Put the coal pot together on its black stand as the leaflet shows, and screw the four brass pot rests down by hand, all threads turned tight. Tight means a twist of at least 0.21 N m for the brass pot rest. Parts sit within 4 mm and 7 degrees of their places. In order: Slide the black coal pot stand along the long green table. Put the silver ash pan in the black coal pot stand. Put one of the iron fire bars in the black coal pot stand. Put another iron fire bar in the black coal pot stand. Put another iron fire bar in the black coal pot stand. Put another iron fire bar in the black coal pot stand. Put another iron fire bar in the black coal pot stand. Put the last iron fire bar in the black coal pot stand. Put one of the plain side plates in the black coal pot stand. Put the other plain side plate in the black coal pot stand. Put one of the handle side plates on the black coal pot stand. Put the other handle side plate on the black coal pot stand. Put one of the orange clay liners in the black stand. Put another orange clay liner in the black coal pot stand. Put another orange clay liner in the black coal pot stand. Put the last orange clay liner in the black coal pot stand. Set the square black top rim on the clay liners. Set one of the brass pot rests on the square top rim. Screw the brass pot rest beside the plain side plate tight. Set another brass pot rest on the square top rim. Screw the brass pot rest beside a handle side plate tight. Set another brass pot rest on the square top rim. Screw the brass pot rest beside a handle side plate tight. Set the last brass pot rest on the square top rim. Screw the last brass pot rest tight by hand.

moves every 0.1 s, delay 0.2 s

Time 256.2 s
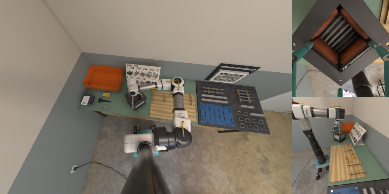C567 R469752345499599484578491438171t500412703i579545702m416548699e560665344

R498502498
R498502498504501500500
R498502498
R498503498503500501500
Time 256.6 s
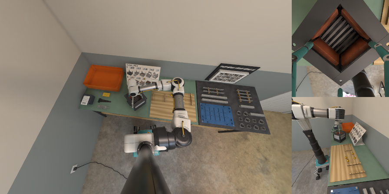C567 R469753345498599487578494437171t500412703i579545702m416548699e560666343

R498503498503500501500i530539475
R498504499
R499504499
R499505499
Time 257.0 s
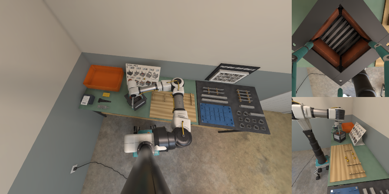C567 R468755345497599490578496437171t500412703i578546702m416548699e560667343

R499505499
R499505499
R499504499
R499503499
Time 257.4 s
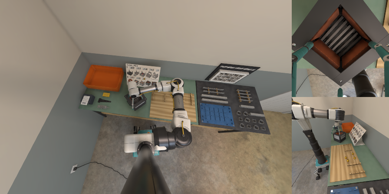C567 R468758345497599490578496437171t500412703i578546702m416548699e560668343

R499502498
hold
Ri531538475
hold
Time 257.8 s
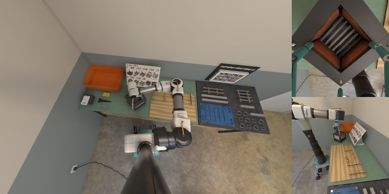C567 R468759345497600490578496437171t500413703i578546702m416548699e560669343

hold
R500500499498500500500
R500499500497500500500
R500498500495499500500
R499498500495499501500i531538475
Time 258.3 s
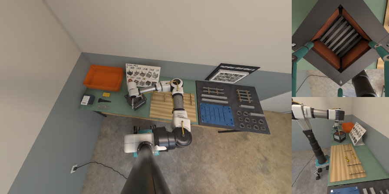C567 R468758346498599490578495437171t500412703i578546702m416548699e559669343

R499499500496499500500
R499499499
Ri532537475
Rt500483493i517521488m503499500
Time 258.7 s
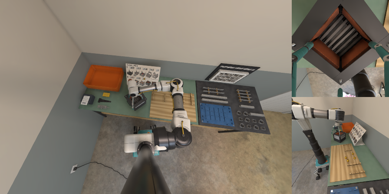C567 R468758346498599485578493438171t500412703i578546702m416548699e559669343

R499500499t500497496i502504496m508496500
Rt500498497i502502498m504498500
Rt500510502i483490504m519489505
Rt500527505i462478506m539478506
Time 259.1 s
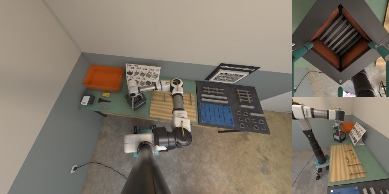C567 R468758346498599485578492438164t500413700i577545700m423545700e559669343

Rt500540505i446469503m553470503
Rt500537504i447471502
R503504498t500538499i468482494m545476495
Rt500486495i546527495m454526494
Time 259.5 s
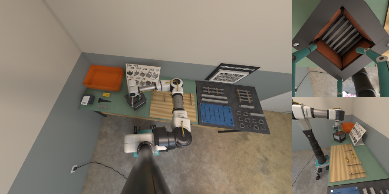C567 R467757347496599486578494438079t500428704i527515705m471517705e559668343

Rt500480495m446531496
Rt500481495m460523495
Rt500495499m480513496
Rm478517495
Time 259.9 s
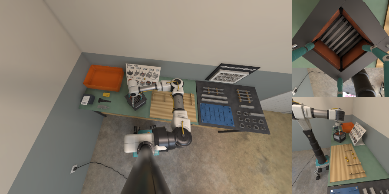C567 R469758346497599485578493438142t500413699i571541701m443529703e560669343

R498499498500500500500t500499500i502501499m475519494
Rt500499500i503501499m472521493
Rt500499500i503501499m469523491
Ri504501498m467524489
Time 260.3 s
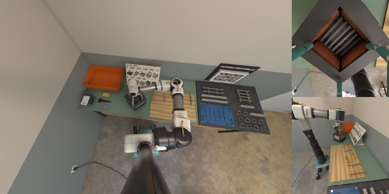C567 R468758347497599485578493438143t500415699i571542700m442531703e559669343

Ri505501498m465525488
Rm463526487
R499498494i505501499m461528486
R499492493t500495498i506501499m459529484
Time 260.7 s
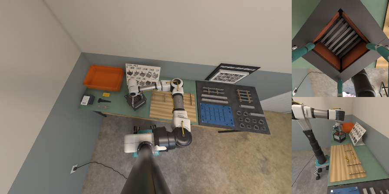C567 R468758347497599486578493438144t500417700i571542699m440534702e559669342

R501484493t500501499i498497500m485512494
R506474493500500500500t500507499i492495500m500501497
R517468499501502500500t500514500i488494500m518487504
R536471502501505499500t500513500i489494500m514490503
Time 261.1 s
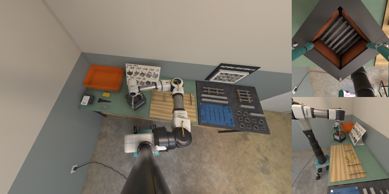C567 R469754346497599485578493438151t500420699i569539699m426545697e561667343

R554478502501507499500t500514500i489494500m511493501
R567486502502509499500t500514500i489494500m512493500e567487483
R573493502502510499500t500513500i489494500m511493500
R576500502502511499500t500513500i489494500m511493500
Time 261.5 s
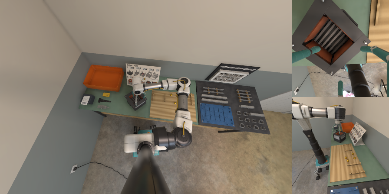C567 R484746347496599487574494433112t500439699i553531699m444532699e576662341

R576504502502511499500t500513500i489494500m511493500
R576507502502510499500t500512500i489494500m511494500
R575509502502510498500t500512500i490494500m511494500e562498459
R575510502502510498500t500512500i490494500m510494500e558497456
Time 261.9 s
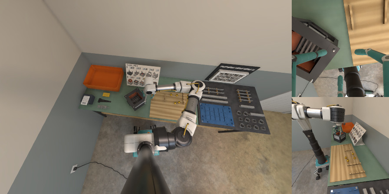C567 R508747348495599490565496424078t500457699i539523699m459524699e599661330

R575511502502510498500t500511500i490494500m510494500e554498453
R575513502502510498500t500504500i491495500m510494500e550499451
R575515502502510498500t500504500i496497500m504498500
R574516502502510498500i497498500m504498500
